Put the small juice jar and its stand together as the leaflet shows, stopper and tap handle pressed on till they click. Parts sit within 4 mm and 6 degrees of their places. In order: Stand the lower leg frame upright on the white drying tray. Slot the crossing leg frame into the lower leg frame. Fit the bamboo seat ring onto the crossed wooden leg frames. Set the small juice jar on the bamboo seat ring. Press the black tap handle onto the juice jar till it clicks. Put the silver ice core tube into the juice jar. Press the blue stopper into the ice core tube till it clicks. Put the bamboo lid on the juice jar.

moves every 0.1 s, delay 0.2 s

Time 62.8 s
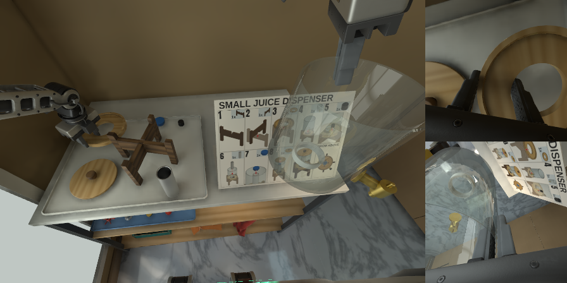C552 R555541316530595492525500597005e600488282 L390621355481598508539500592045e393530287 E497552

L533455483500501500500
L545473476500504500500
L554490471500508500500
L558499469500513500500
L557501471500516499500
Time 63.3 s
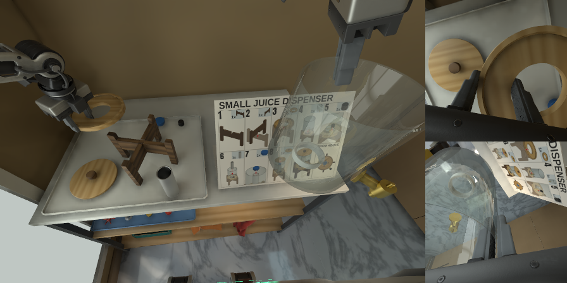C552 R555541316530595492525500597005e600488282 L407599346481598509543500590045e387520280 E497552

L550506475500515499500
L539513480500513499500e508502510
L522518488e506503508
L508517496500503499500
L501511499
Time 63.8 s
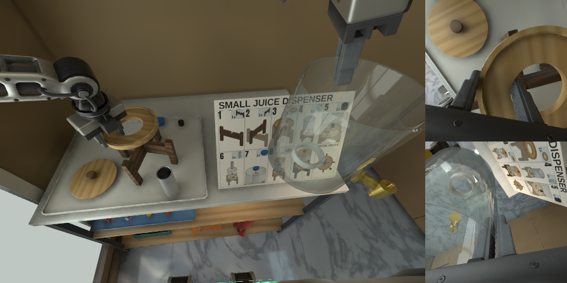C552 R555542316530595492525500597005e600488282 L432603333484598513564500577045e390520283 E497552

hold
hold
hold
L499500500
L499503499
L499505498501499500500
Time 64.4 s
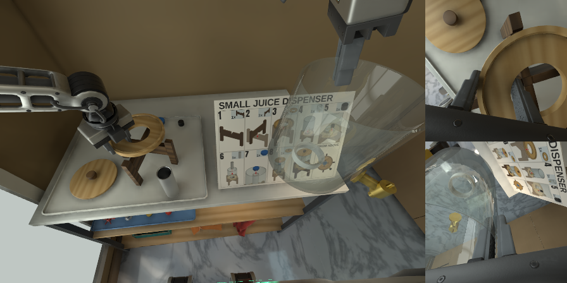C552 R555542316530595492525500597005e600488282 L432607333484598513565500576045e390522284 E497552

L499505498
L499505499
L500505500500500499500
L500505500
L500505500
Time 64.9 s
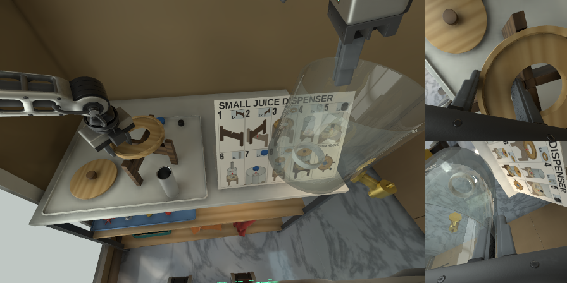C552 R555542316530595492525500597005e600488282 L432610332484598514564499577045e390523284 E497552

L500505500
L500505500
L500505500
L500505499
L500505499
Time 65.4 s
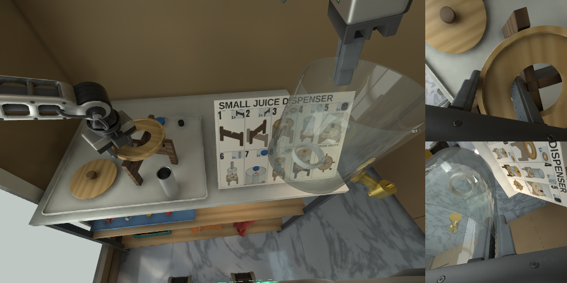C552 R555542316530595492525500597005e600488282 L432613332485598513564499577045e391525285 E497552

L500505500
L500503500
hold
hold
L500500499500500500525
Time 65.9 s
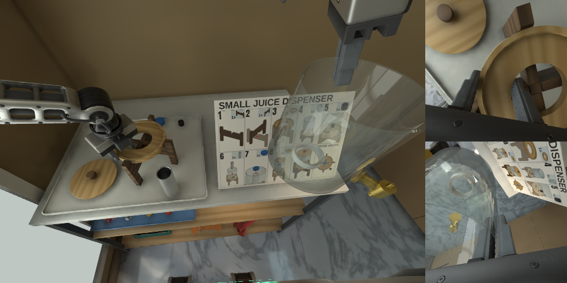C552 R555542316530595492525500597005e600488282 L432615332485598513564499577045e391526285 E497552

hold
L500499500
L499497500
L499489500
L503479498
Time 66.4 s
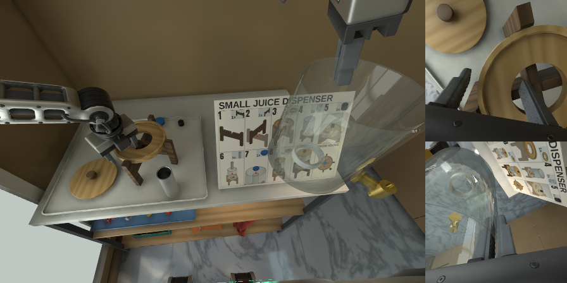C552 R555542316530595492525500597005e600488282 L432614332485598513564499577070e391525285 E497552

L515472490e501485499
L528470480e504483502
L540474472e511485509
L546478468e518488515
L549481466e525488520
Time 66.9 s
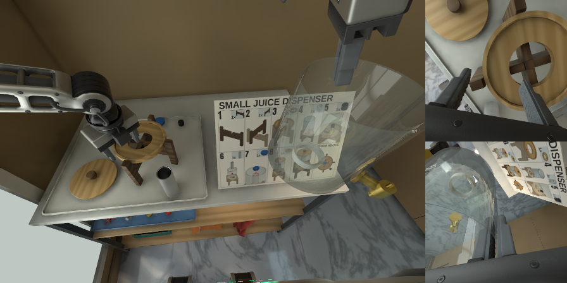C552 R555542316530595492525500597005e600488282 L443601325485598514564499577070e393519286 E497552

L549482466
L550482466
L549482466
L549481466
L548482466e550486519
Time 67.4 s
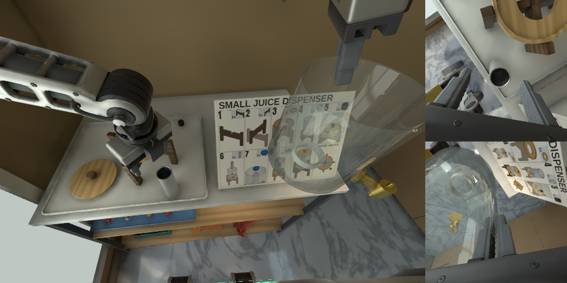C552 R555541316530595492525500597005e600488282 L469591306484598514564499577070e409512297 E497552

L545483469
L539485473
L529489480
L519494487
L509497493
